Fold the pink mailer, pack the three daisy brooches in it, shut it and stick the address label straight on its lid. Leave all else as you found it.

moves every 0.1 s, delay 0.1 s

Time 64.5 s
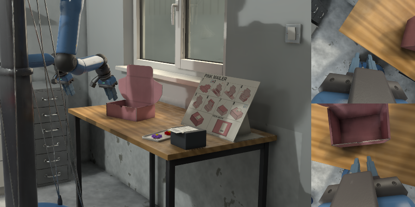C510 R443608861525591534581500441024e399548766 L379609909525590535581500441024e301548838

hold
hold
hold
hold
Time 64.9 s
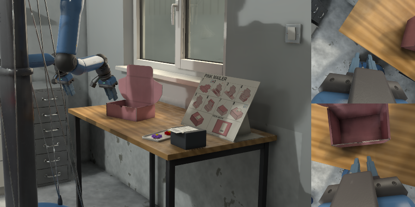C510 R443607861525590534581500441024e399548766 L378609909525590535581500441024e301548839

R503501499500500500536
R509502491498501502500
R517503482495501504500
R526504474494502505500
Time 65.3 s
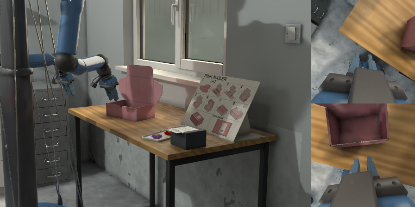C510 R445608859524591533581500441031e398548767 L379609909525590535581500441024e301548839

R532506467492502506500
R535506464491502506500
R536506462492502506500
R535506460492502506500
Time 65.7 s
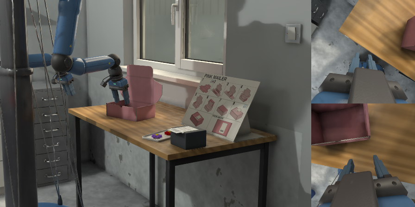C510 R458610846517596522579500439060e393549775 L378609909525590535581500441024e301548839

R532505458493502505500
R529504456494502503500
R528503454495502503500
R526503454496501502500
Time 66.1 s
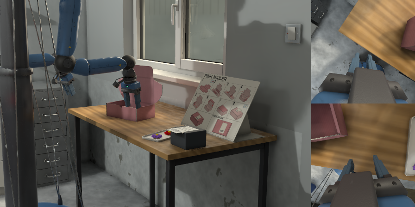C510 R473613828510599513577501437060e395551785 L379609909525590535581500441024e301548839

R525503453496501501500
R524502452497501501500
R522501452
R521501452498500500500
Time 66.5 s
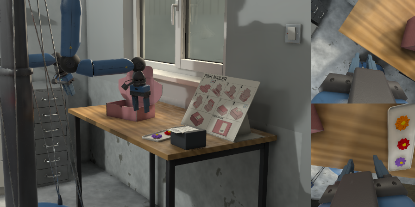C510 R485614804506599509576501436060e402552791 L378609909525590535581500441024e301548839

R521502452498500500500
R522502452
R522502452498500501500
R520507455
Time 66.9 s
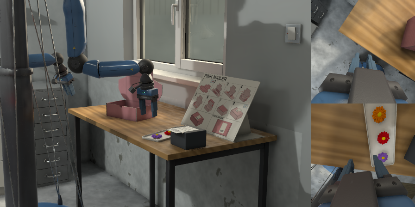C510 R494615784506599508576501436060e413552791 L378609909525590535581500441024e301548839

R517513461
R510519476
R504521491
R501514499
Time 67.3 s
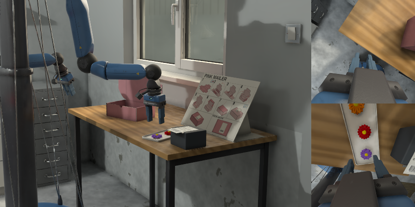C510 R500621770505600508576501436060e421551788 L379609909525590535581500441024e301548839

R500505500
R500500500
hold
hold
